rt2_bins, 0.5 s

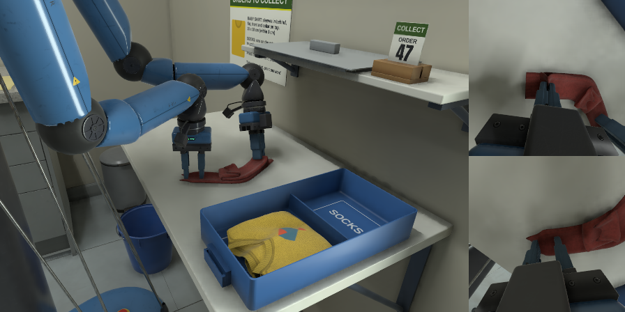R 341 59 838, 0 0 -100, 96 -26 0, 29. L 536 92 850, 0 -38 -92, -81 -54 22, 4. Base. Camera 222 -693 1257, 26 86 -44, 96 -29 1

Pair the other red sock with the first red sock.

0 128 128 128 128 128 127 179 128 128 128 128 128 128 247 128 128 128
